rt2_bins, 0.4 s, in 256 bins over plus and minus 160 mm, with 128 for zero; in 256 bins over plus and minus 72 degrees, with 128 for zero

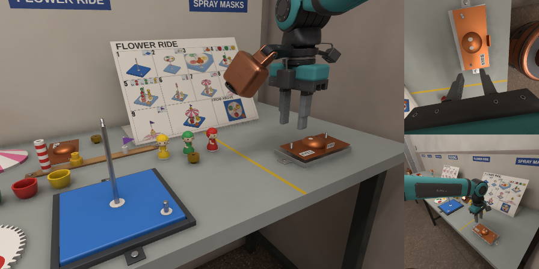R 735 -116 89, -1 -1 -100, -99 -12 1, 36. Camera 347 282 263, 85 -39 -36, -43 -90 -3

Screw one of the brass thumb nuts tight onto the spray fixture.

0 171 201 137 129 127 156 157
